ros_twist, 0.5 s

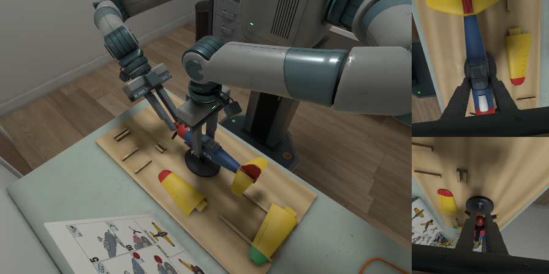R 546 -16 900, -1 71 -71, -100 -2 0, 18. L 545 94 908, 0 0 -100, 100 1 0, 42. Base. Camera 833 349 1427, -47 -40 -79, -67 74 2

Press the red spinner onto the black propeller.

right_twist: {linear: {x: -0.001, y: 0.004, z: 0.000}, angular: {x: 0.00, y: 0.00, z: 0.00}}
right_gripper: {position: 0.032}
left_twist: {linear: {x: 0.000, y: -0.001, z: 0.000}, angular: {x: 0.01, y: 0.01, z: 0.00}}
left_gripper: {position: 0.067}
cmd_vel: {linear: {x: 0.000, y: 0.000}, angular: {z: -0.002}}
